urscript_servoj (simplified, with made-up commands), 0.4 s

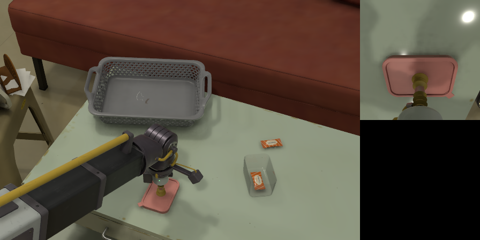R joints -73 71 131 109 0 -71 -120, 251 650 439, 0 0 -100, 23 -97 0, 0. Torso joints 365. Camera 548 -75 1504, -23 66 -71, 94 34 2
servoj([-1.2724, 1.2406, 0.131, 0.109, -0.0046, -1.2415, -2.1016])
rq_move(255)
set_torso([0.365])

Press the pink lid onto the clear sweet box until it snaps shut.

servoj([-1.2696, 1.2744, 0.128, 0.106, -0.0046, -1.2753, -2.1307])
